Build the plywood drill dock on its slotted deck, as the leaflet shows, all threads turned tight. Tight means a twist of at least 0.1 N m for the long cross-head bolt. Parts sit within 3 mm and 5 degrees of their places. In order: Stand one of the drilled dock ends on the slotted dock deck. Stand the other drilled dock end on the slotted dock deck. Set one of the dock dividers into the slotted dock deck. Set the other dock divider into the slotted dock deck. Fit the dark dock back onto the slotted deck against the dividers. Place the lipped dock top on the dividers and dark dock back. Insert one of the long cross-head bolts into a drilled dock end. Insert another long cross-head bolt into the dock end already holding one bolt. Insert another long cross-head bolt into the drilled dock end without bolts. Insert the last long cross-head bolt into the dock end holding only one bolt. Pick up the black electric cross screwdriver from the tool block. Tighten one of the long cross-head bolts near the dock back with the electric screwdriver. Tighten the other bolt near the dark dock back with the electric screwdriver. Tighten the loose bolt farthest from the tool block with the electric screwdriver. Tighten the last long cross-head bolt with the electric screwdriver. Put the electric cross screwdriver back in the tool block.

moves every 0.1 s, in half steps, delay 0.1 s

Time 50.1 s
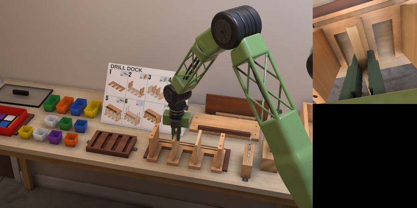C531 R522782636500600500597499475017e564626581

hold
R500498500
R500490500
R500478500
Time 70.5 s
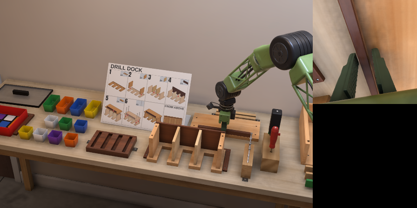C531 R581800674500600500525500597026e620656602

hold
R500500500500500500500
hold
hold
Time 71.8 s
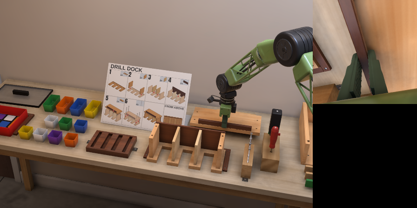C531 R581789674500600499526501597013e622651599

R500382502
R500386500
R500384500
R502384502
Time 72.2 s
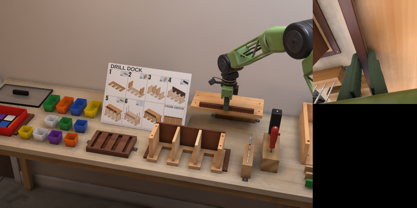C531 R581764674500600499526501597013e627640590

R500384502
R498386500
R491390492
R483400482
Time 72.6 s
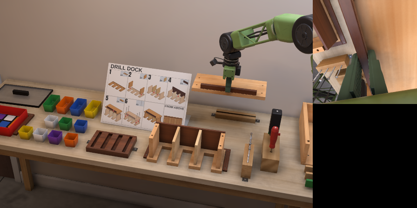C531 R581737673500600499526501597013e632629580

R468428467
R457456452504500499500
R442490435
R434512425504498499500
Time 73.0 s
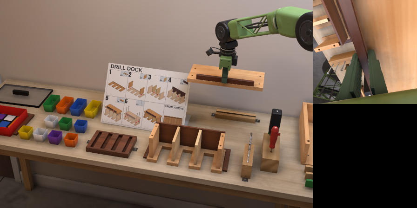C531 R574727666500600500526500596013e630625574

R430530422504498499500
R430538422504500499500
R430538422504500499500
R430536422
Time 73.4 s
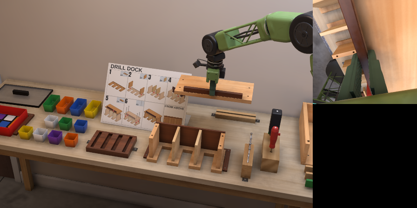C531 R559734649500600502526498597013e623622565

R432538425504500499500
R432538425
R432538423504498499500
R434542425504498499500
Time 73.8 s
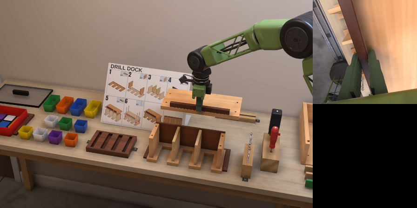C531 R543743632501600503526497597013e613623558

R438554432504500499500
R448568443
R467572463
R484564480504500501500
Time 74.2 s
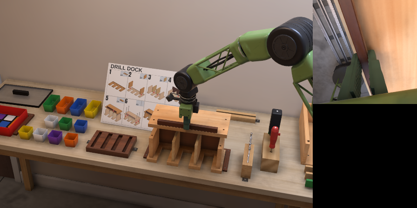C531 R531757618501600505525495597013e603626553

R495548495
R498528498
R502510500
hold
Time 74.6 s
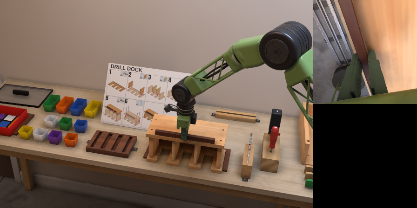C531 R530767616501600505525495597013e598630555

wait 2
R500496500502500498500
R500500500
R500508502504500499500
R502510502
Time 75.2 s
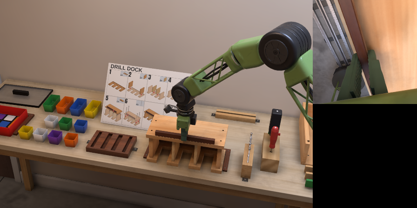C531 R530767616501600506525494597013e597631555

R502508500
R502506500
R500506500
R500502500
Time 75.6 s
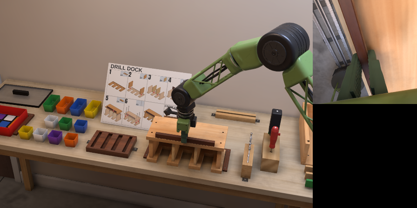C531 R530770617501600506525494597013e596632556

hold
R500496502
hold
hold
R502498502
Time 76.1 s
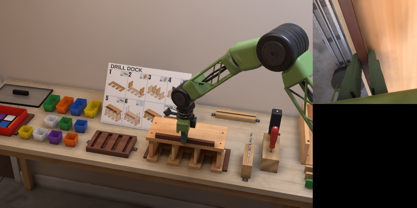C531 R530771617501600506525494596013e596632556

R501500504
R501500504
hold
hold
hold
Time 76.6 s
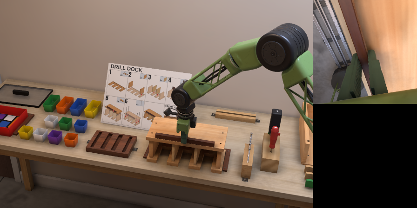C531 R530771617501600506525494597013e596632556

R500500500500500500500
R500500500498500500500
R500500502498500500500
R500500500496500501500
R500500500493500503500
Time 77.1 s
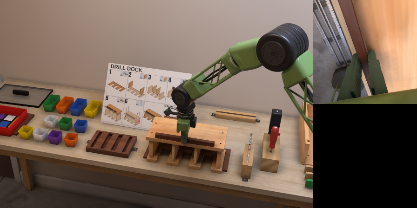C531 R530771617501600505525495597013e596633557

R500500500491500502500
hold
hold
hold
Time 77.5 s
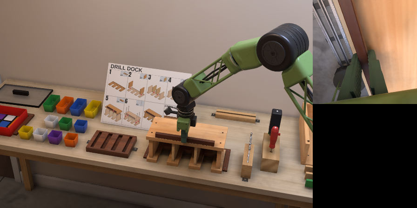C531 R530770617500600503525497597013e597633557

hold
R500502498502500498500
R501500496509500496500
R500498498509500498500
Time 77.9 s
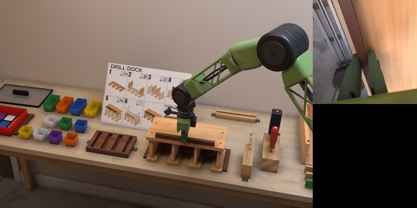C531 R530771617501600506525494597013e596632556

R500498502
hold
R501500504
R502500502
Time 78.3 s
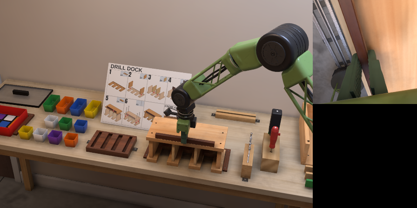C531 R530771617501600506525493597013e596632556

R500500500500500500500
hold
R500500500498500500500
R500500500498500500500
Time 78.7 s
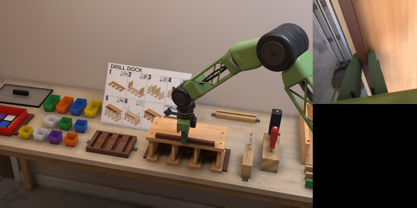C531 R530771617501600505525495597013e596632556

R500500500496500501500
R500500500494500501500
R500500500491500502500
hold
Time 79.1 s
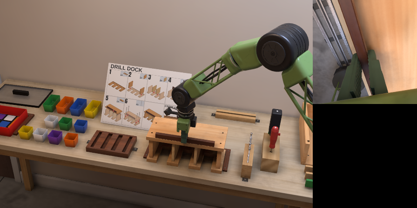C531 R530770617501600503526497597013e596633557

R500502500
hold
hold
R500502498502500498500
R500500498509500498500
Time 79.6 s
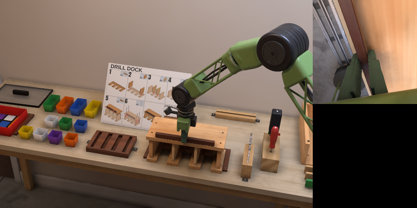C531 R530770617500600503525497597013e597633557

R500498498509500498500
R500498502
R499498504
hold
